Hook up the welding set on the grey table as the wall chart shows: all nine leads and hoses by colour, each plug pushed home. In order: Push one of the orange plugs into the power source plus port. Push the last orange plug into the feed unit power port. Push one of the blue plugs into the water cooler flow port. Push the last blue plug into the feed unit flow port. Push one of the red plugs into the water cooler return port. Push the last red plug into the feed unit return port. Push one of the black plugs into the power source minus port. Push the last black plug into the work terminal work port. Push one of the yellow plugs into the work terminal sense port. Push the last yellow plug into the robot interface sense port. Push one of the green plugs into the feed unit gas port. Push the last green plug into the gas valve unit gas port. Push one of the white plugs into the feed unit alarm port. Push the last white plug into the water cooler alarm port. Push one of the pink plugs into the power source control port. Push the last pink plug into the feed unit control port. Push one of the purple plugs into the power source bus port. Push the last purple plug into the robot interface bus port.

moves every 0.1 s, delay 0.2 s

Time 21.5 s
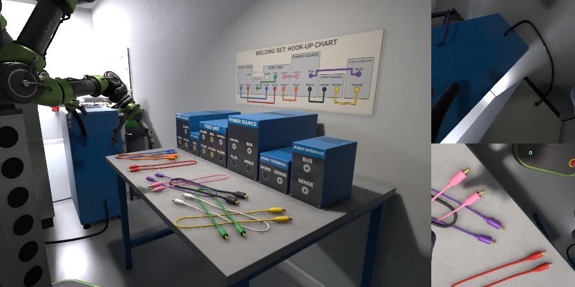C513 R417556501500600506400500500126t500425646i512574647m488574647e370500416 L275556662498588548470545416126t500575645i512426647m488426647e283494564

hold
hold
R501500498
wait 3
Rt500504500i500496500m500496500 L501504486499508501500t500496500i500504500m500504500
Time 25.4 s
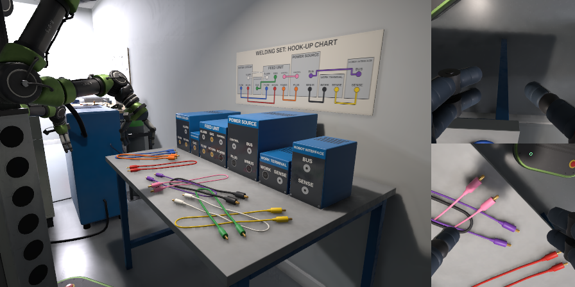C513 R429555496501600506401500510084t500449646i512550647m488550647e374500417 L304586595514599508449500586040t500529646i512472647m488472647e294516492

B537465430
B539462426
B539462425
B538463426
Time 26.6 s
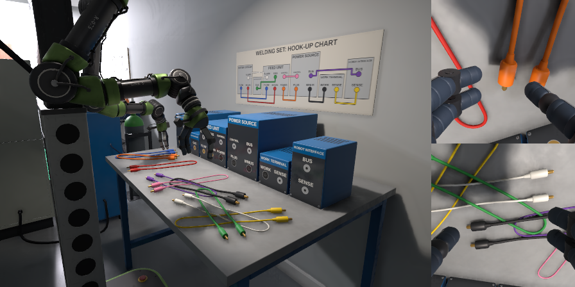C513 R486556456503600505421499561084t500449646i512550647m488550647e396499418 L431586606515599500501500600040t500529646i512472647m488472647e367516523

hold
hold
hold
hold
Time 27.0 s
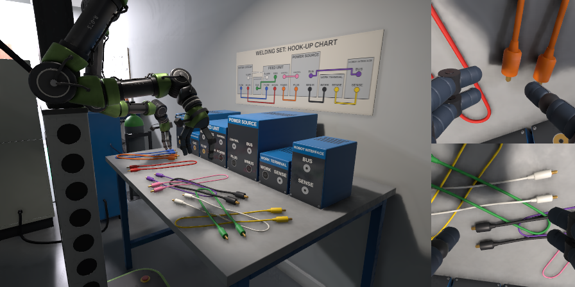C513 R485555456504600505421500561084t500449646i512550647m488550647e397500418 L431586606516599500502500600040t500529646i512472647m488472647e368516523

L502501500t500499500i500501500m500501500
L501508502499500497500t500497500i500502500m500502500
L500517504498501494500t500489497i500509498m500509498
L500525506498501492500t500497500i500502500m500502500
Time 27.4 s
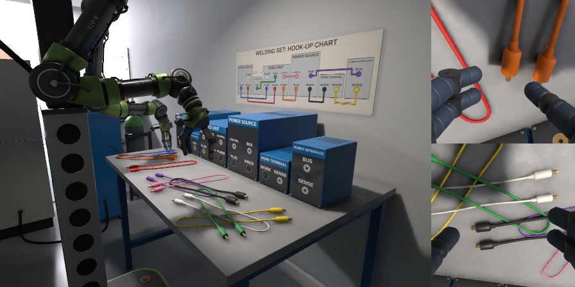C513 R486556456503600505421500561084t500449646i512550647m488550647e397500418 L432587606516599500502500600039t500528646i512473646m488473646e369516523

L500529507498501491500t500489497i500508498m500508498
L501529506498501492500t500503501i500499501m500499501
L501527504
L500522502499501497500
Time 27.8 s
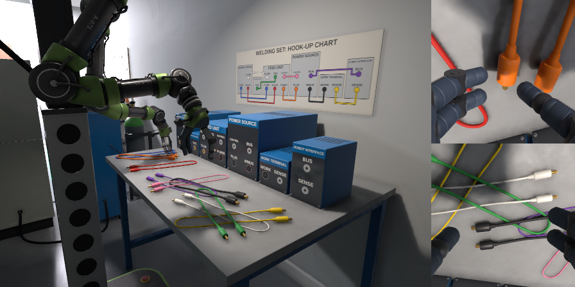C513 R485556456503600505421500561084t500449646i512550647m488550647e397500418 L432596608526597496504503600023t500520644i512479645m488479645e372517524

L500518500
Li500499500m500499500
L500505500
hold
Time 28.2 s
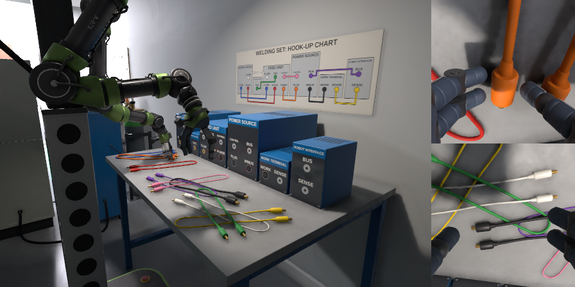C513 R485556456503600505421500561084t500449646i512550647m488550647e397500418 L433603609528596495505504600032t500525645i512476647m488476647e373517526

hold
hold
Lt500492500i500508500m500508500
Lt500489500i500512500m500512500
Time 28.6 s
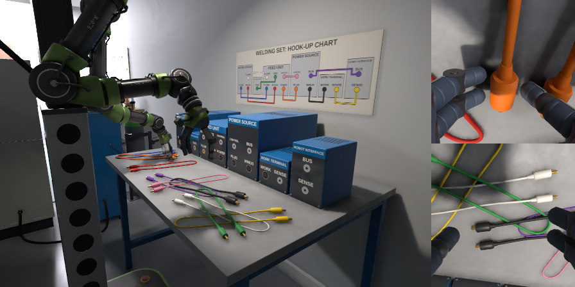C513 R485556456503600505421500561084t500449646i512550647m488550647e397500418 L433603609528596495505504600032t500525645i512476646m488476646e373517526

Lt500494500i500505500m500505500
Lt500494497i500505498m500505498
Lt500483492i500512494m500513494
Lt500481491i500514494m500515494
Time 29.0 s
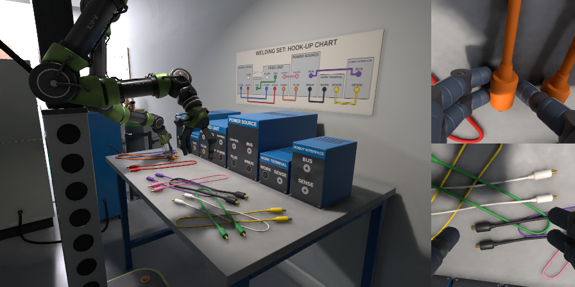C513 R485556456503600505421500561084t500449646i512550647m488550647e397500418 L433603609528596495505504600021t500520646i512481647m488481647e373517526

Lt500483493m500514495
Li500515495m500515494
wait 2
L507487494500499500500
L515474487500497500500
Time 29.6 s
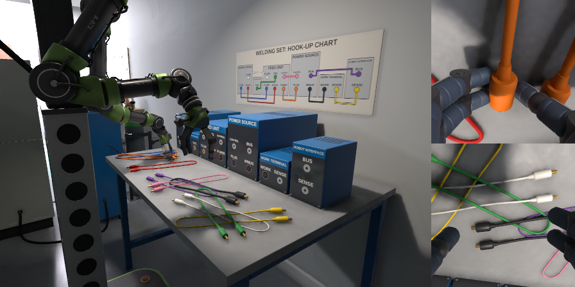C513 R485556456503600505421500561084t500449646i512550647m488550647e397500418 L433603609528596495505504600019t500518644i512482646m488482646e373517526

L526463477501494500500
L534460469501491500500
L541466460501489500500t500481492i500517494m500517494
L547475455500487500500t500479491i500519493m500519493
